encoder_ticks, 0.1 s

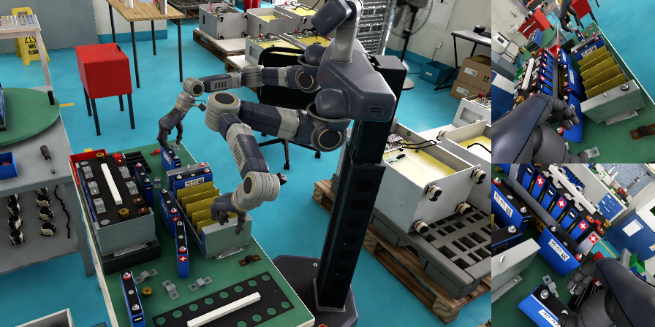R joints 35 74 -84 74 78 -54 -9, 607 -105 156, 1 1 -100, 71 70 1, 36, tips 15 22 125, 24 72 126, 7 72 126, -10 40 66, -22 39 59. L joints 7 97 97 104 -79 -114 -152, 333 408 218, 0 0 -100, -71 71 0, 40, tips 15 -19 124, 24 -74 126, 6 -74 125, -10 -40 66, -21 -39 59. Torso joints 612. Base. Camera 290 1222 962, 1 -83 -55, -100 -5 6
2452,2893,1097,2887,2941,1434,1945,36,15,22,125,24,72,126,7,72,126,-10,40,66,-22,39,59,2126,3156,3155,3226,1151,745,318,40,15,-19,124,24,-74,126,6,-74,125,-10,-40,66,-21,-39,59,612,0,0,2048

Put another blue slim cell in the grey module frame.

2458,2882,1079,2884,2866,1459,2061,35,15,22,125,24,72,126,7,72,126,-10,40,66,-21,39,59,2126,3156,3154,3226,1151,745,318,40,15,-19,124,23,-74,125,6,-75,126,-10,-40,66,-21,-39,59,612,0,0,2048
